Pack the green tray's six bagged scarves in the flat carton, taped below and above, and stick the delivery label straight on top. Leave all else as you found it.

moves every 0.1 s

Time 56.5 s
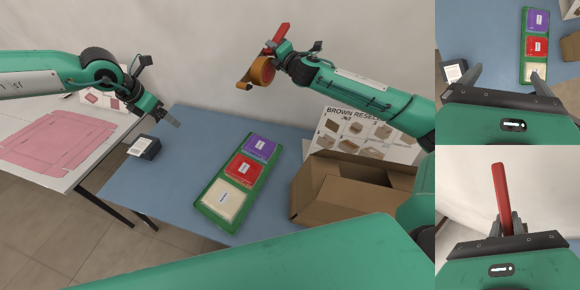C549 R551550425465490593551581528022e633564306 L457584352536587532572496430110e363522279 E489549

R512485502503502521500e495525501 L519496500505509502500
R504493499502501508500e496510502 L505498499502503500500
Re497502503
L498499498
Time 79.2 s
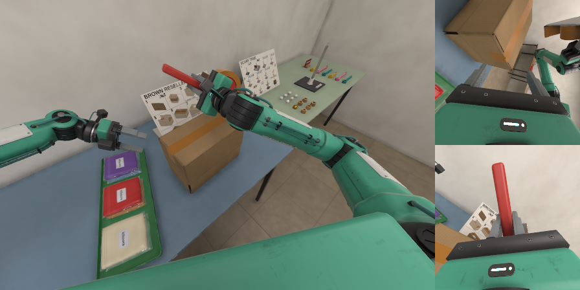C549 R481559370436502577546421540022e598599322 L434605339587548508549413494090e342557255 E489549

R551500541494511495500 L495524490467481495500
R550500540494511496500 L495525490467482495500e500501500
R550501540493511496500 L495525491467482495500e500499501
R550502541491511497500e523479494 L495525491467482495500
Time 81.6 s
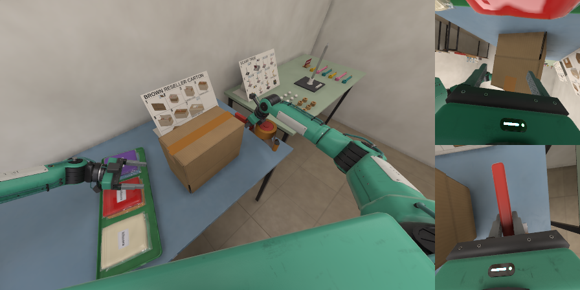C549 R541649416472589535573496568022e607599317 L426638328589543516482500598090e341560252 E489549

R501498499499500499500
hold
hold
L501498499
R500497498499500499500 L502498499
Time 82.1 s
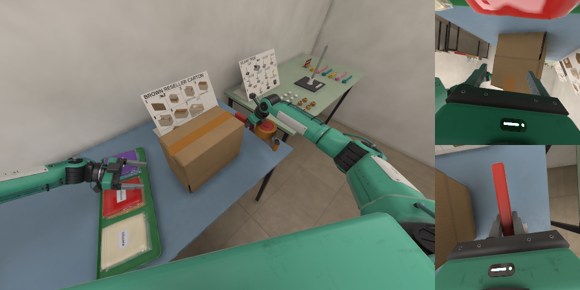C549 R542649415472589535573496568022e607598317 L426638328589543516482500598090e341560252 E489549

hold
R501498498
R501498498
L500499499
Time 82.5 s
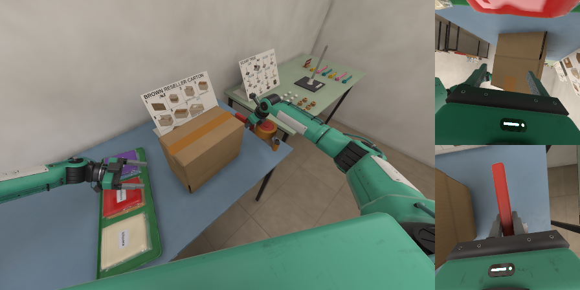C549 R542649415472590535573497568022e607598317 L426638328589543516482500598090e341560252 E489549

R501508499499501499500
R502527500497501500500
R502538500496501500500
R502536500
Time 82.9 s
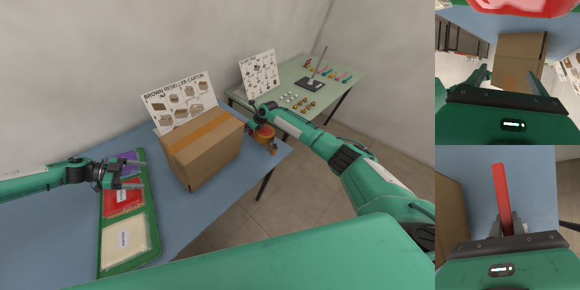C549 R542662416471591531574500567022e604602317 L426638328589543516482500598090e341560252 E489549

R501528498
R502519498
R501511498500500500538
hold
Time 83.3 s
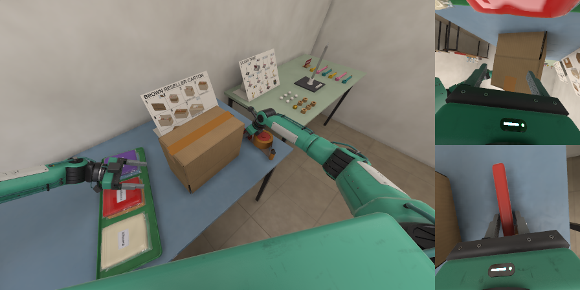C549 R542670416471590532574500567045e601606316 L426638328589543516482500598090e341560252 E489549

hold
hold
R500500499
hold
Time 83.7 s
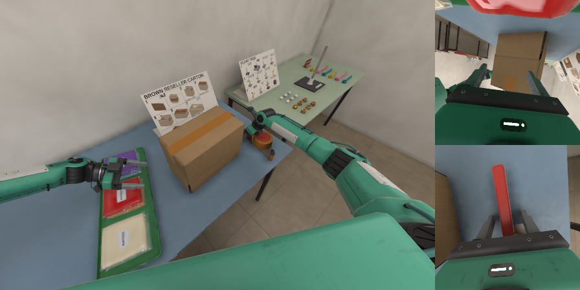C549 R542670416472591532574500567060e601606316 L426638328589543516482500598090e341560252 E489549

R501486499
R501462499e510484505
R500444499504501502530
R499440497511502506500
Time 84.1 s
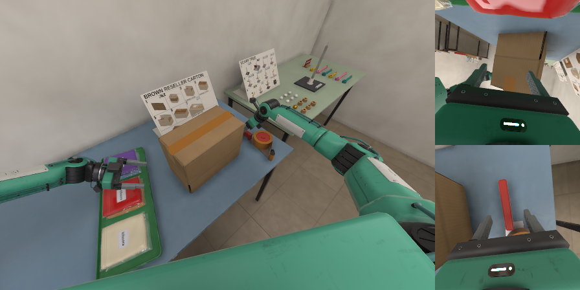C549 R542653416470588536575498566083e606600317 L426638328589543516482500598090e341560252 E489549

R498448496520503510500
R497458495527505514500
R495464493531505517500
R494466491532504519500
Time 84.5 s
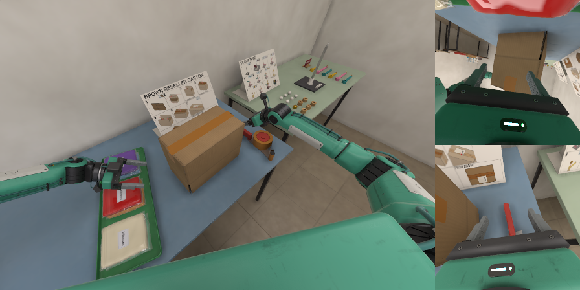C549 R540635414459559569581489558090e620602305 L426638328589543516482500598090e341560252 E489549

R493462486531500522500
R492455480529495524500
R492447474527489524500
R492442469525484524500
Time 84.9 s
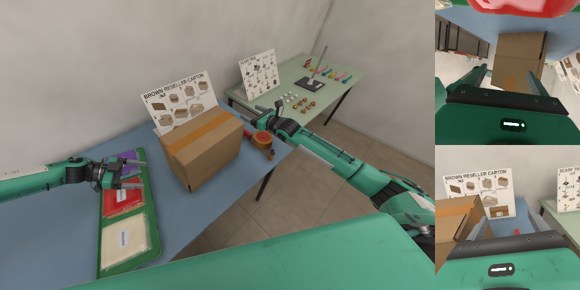C549 R537614405438511578578491562090e627609289 L426638328589543516482500598090e341560253 E489549

R491440466521480522500
R491441464518475519500e524447512
R492443462515471512500e518448514
R492449458511468504500e513450514
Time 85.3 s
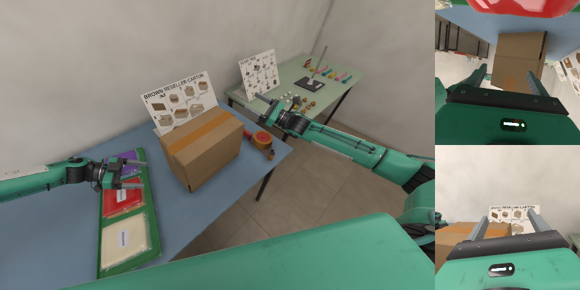C549 R532590389415478548552488585090e637591291 L426638329589543516482500598090e341560253 E489549

R490467453505467494500e511452511
R490492448498468484500e509456507
R490511444493471477500
R491519443491475473500
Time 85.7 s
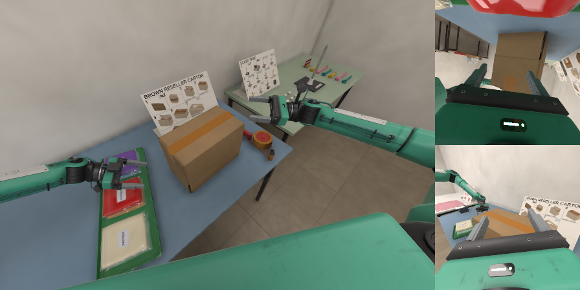C549 R527588367400502507507487599090e641572293 L426638328589543516482500598090e341560253 E489549

R493523444491478469500
R494524445493482466500
R496519458495488473500
R499509480498494486500
